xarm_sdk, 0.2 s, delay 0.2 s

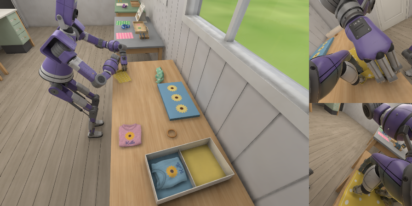R 369 96 16, -3 1 -100, -8 100 2, 48, tips 15 15 125, 21 78 125, 4 79 125, -13 79 121. L 449 103 16, -9 -3 -100, -12 99 -2, 0, tips 15 -37 124, 21 -52 126, 4 -51 125, -12 -47 122. Base. Camera 507 -1253 841, 15 70 -70, 98 -18 4
right.set_servo_cartesian([369.2, 96.2, 16.3, 179.0, -1.8, -175.3])
right.set_gripper_position(425)
right.move_thumb(15.0, 15.3, 124.6)
right.move_index(21.0, 77.9, 125.2)
right.move_middle(3.9, 78.8, 124.8)
right.move_ring(-12.6, 78.8, 121.5)
left.set_servo_cartesian([448.8, 103.0, 16.2, -178.8, -5.1, -173.3])
left.set_gripper_position(0)
left.move_thumb(15.3, -36.7, 124.5)
left.move_index(20.8, -52.1, 125.8)
left.move_middle(4.3, -51.1, 125.0)
left.move_ring(-12.1, -47.4, 121.9)
base.move(0.0, 0.0, 0.0)

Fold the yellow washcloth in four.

right.set_servo_cartesian([369.0, 95.4, 13.2, 178.8, -1.9, -175.3])
right.set_gripper_position(450)
right.move_thumb(15.9, 12.5, 124.2)
right.move_index(21.0, 78.0, 125.1)
right.move_middle(4.0, 78.9, 124.7)
right.move_ring(-12.6, 78.9, 121.5)
left.set_servo_cartesian([449.5, 99.7, 15.1, -178.7, -5.1, -173.3])
left.move_thumb(16.3, -48.7, 120.7)
left.move_index(20.2, -45.8, 123.1)
left.move_middle(4.4, -49.0, 124.1)
left.move_ring(-12.5, -48.0, 121.8)
base.move(0.0, 0.1, 0.0)
